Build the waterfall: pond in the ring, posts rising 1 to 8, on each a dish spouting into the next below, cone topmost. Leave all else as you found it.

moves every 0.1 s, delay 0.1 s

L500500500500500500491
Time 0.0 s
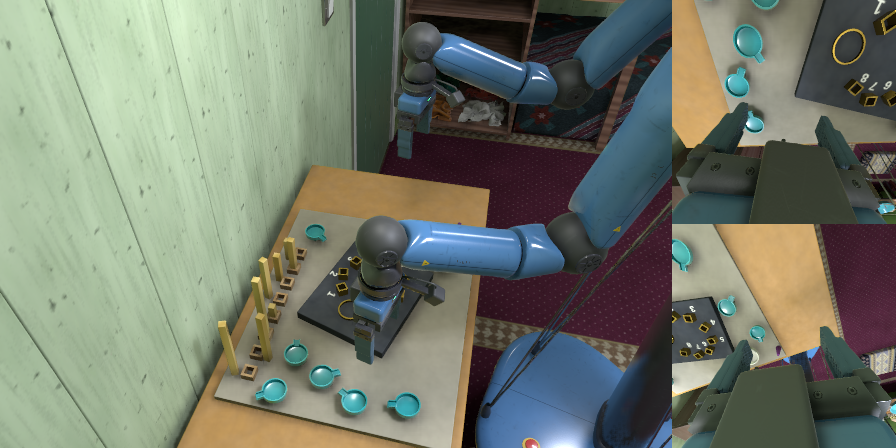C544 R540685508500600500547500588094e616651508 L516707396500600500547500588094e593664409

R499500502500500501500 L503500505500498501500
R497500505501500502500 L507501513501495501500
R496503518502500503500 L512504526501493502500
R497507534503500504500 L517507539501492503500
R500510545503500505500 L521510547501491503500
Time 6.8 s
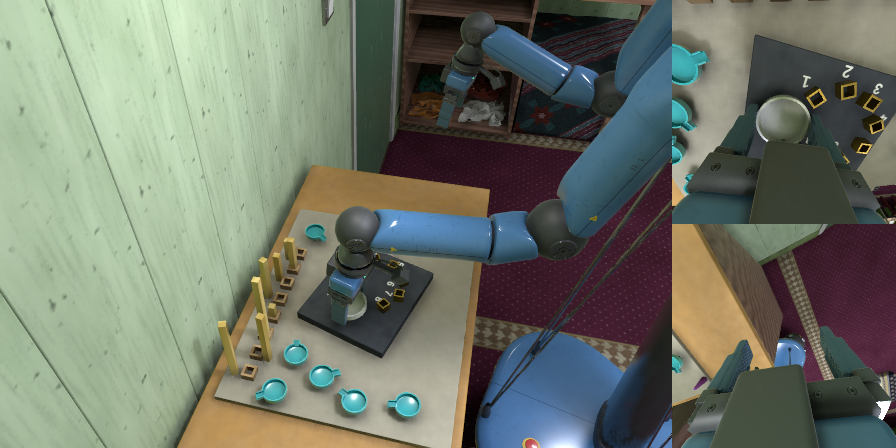C544 R568699557485598508546500589094e646664519 L503723426491599510546495588068e588662415

hold
hold
hold
L500501500500500500510
hold
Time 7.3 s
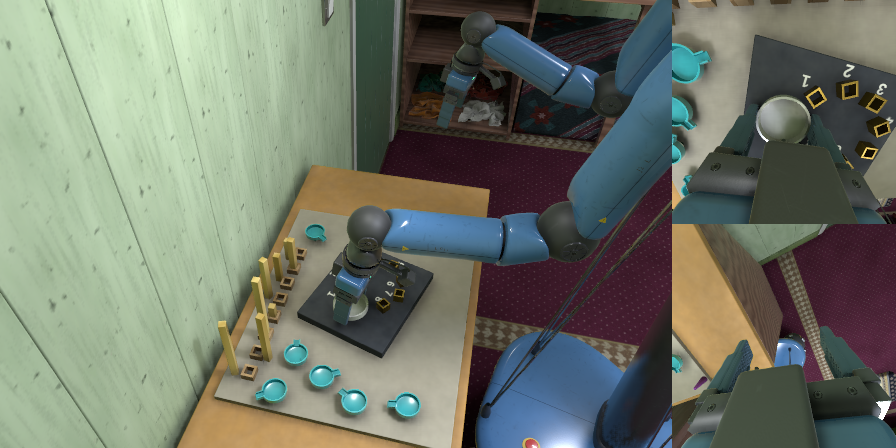C544 R568699557485598508546500589094e646664519 L503724426485599508547500589068e592663415

hold
hold
hold
hold
L500498500
L500492500
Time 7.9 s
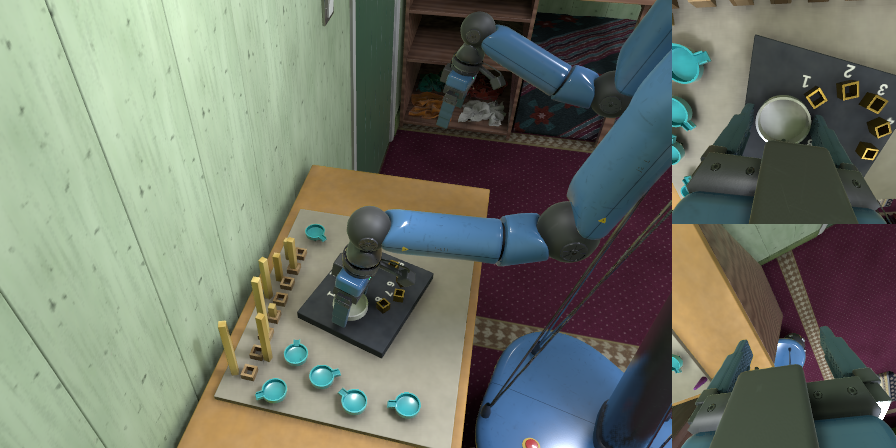C544 R568699557485598508546500589094e646664519 L503724426485599508546500589078e592663415

L501486499
L507479497501499502500
L513475495502497504460
L507474494503495505460
L494477494503494505460
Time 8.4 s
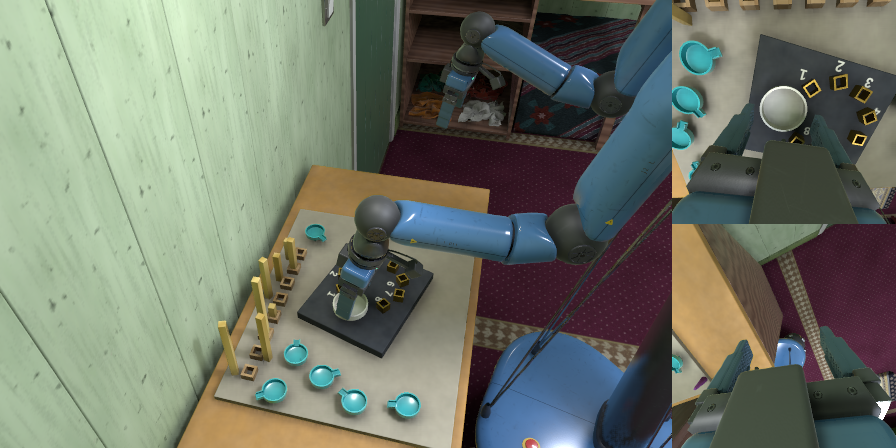C544 R567699557485599508546500589094e646664519 L506716425482598509545500589078e597665414

L475485495502494505500
L459494497502494506500
L452498500503495506462
L451499502503495506500
L453503504502494506500
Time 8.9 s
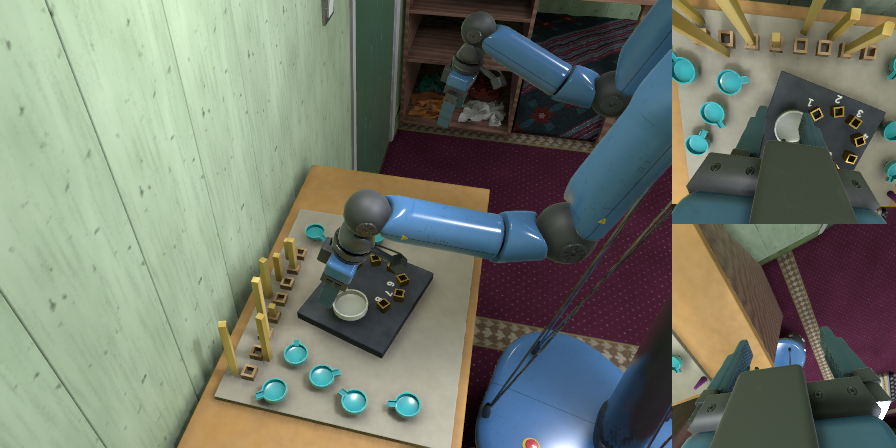C544 R568699557484598508546500589094e646664519 L492709423470595511535500594039e588662414

L456508506502494506500
L461513508502494507500
L466517508502494507500
L475516507502495506500
L483511505501496505500
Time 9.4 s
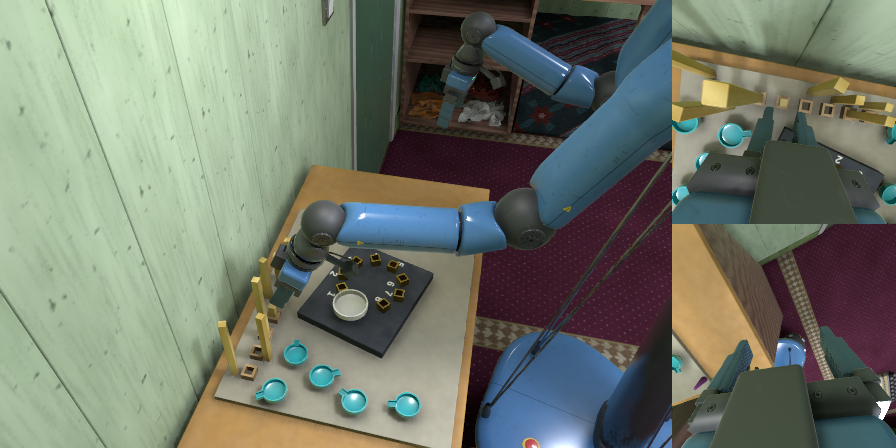C544 R568699557484598508546500589094e646664519 L468714425459590510524500597029e572655415

L492506502
hold
hold
hold
L500505500500499501500
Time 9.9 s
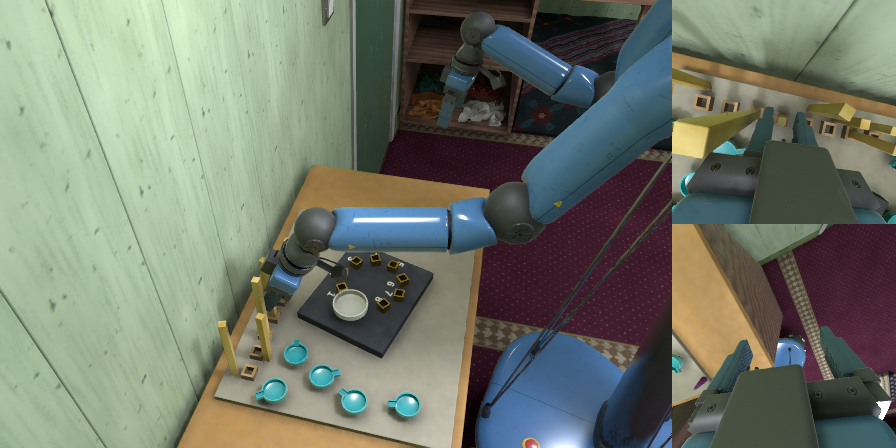C544 R568699557485598508546500589094e646664519 L464717426454589509520500598029e569653416

L500510500
L500513500500499500500
L500513500
L500510500
L500506500
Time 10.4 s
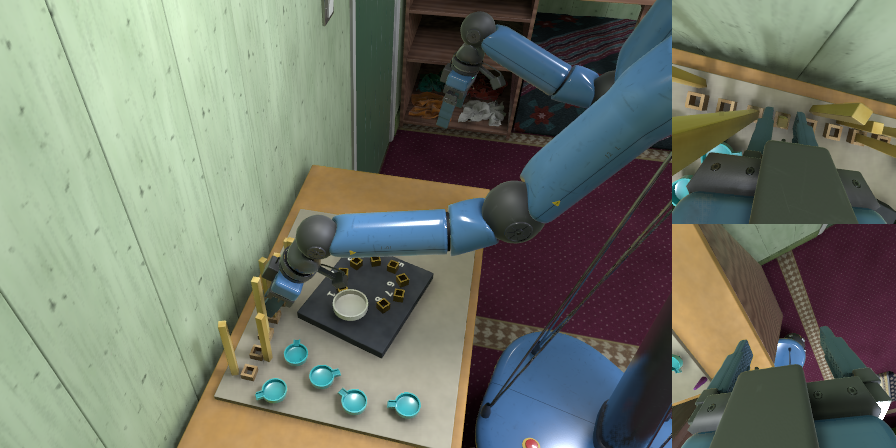C544 R568699557485598508546500589094e646664519 L464723426454588509519500598029e568653416

hold
L501501500
L501500500500500500471
hold
hold
hold
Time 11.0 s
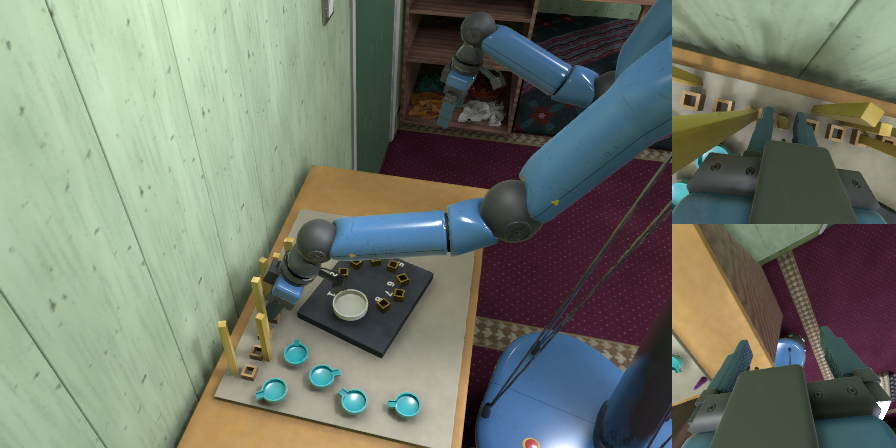C544 R568699557485598508546500589094e646664519 L464724426454588509519500598029e568653416

hold
hold
L500499500
L500495500
L500490500
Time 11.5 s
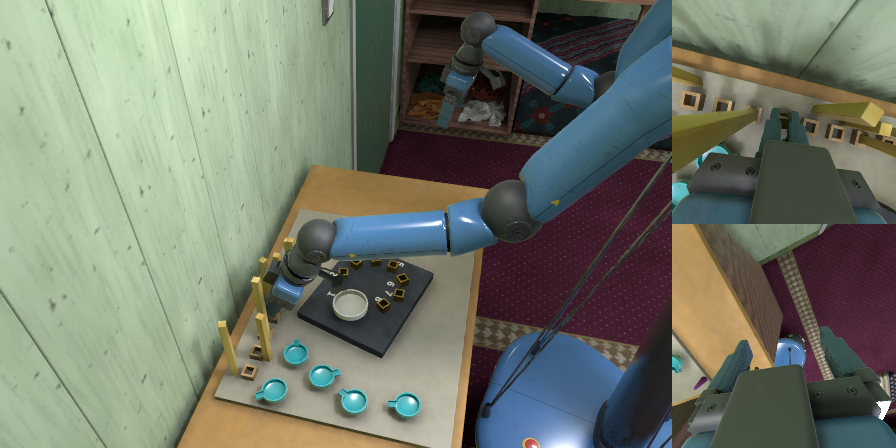C544 R568699557485598508546500589094e646664519 L464724426454588509519500598013e568653416

L501485500
L501481500
L505483502501505500500
L511488505502512501500
L517491507502516501500
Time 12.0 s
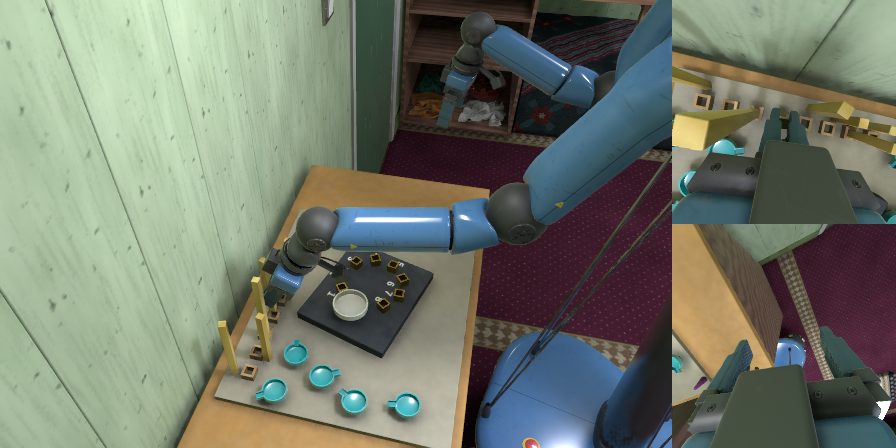C544 R568699557485598508546500589094e646664519 L465716427454588511522500598013e571654416

L521491507503517501500
L524493507503518501500
L524495508503519501500
L524496508503519500500
L525497508503518500500
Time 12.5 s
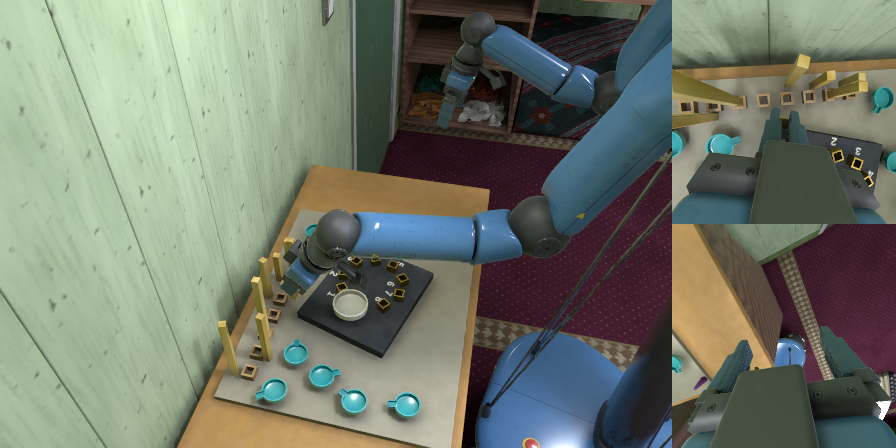C544 R568699557485598508546500589094e646664519 L476712431458586529552496585013e580659413

L525499509504518500500
L525499509504519500500
L525499509503519499500
L524499510503518499500
L523499510503518499500
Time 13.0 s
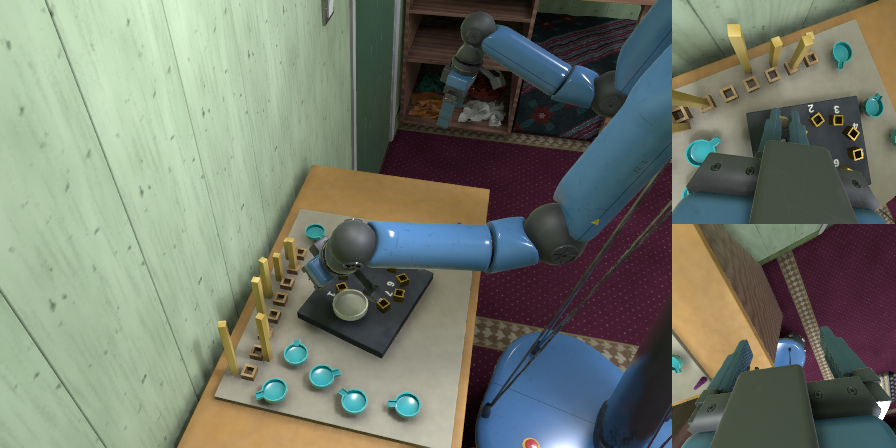C544 R568699557485598508546500589094e646664519 L489711436472584547579492561013e586661412

L522499508503518499500
L517499506502517499500
L512499504502514499500
L506499503501508499500
hold
